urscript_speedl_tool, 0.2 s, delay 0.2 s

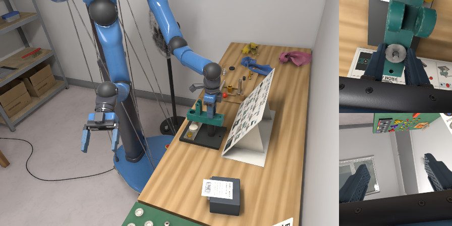R -297 610 620, -6 42 -90, 100 0 -7, 94. L 124 778 974, -1 100 0, 41 0 91, 34. Base. Camera 1717, -6 61 79, 100 10 0

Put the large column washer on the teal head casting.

speedl(in_tool([0.000, 0.000, 0.000, 0.00, 0.00, 0.00]), a=5) # right
rq_move(0) # right
speedl(in_tool([0.000, 0.000, 0.000, 0.00, 0.00, 0.00]), a=5) # left
rq_move(134) # left
set_base([0.000, 0.000, 0.00])
